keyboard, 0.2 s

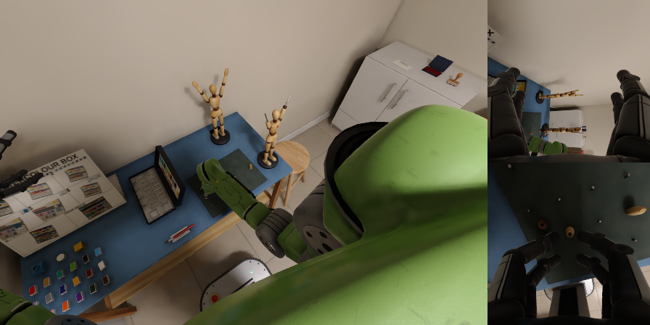R -130 842 386, -6 99 16, 94 0 35, 22, tips 18 -19 147, 18 19 147, -18 19 146, -18 -19 146. L -549 393 269, 5 19 98, 31 -94 17, 126, tips 19 74 147, 18 -74 146, -18 -74 147, -18 74 147. Base. Head -33 57. Camera 1640, 0 84 54, 100 0 0

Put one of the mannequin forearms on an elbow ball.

R> d1 f1 w1 x1
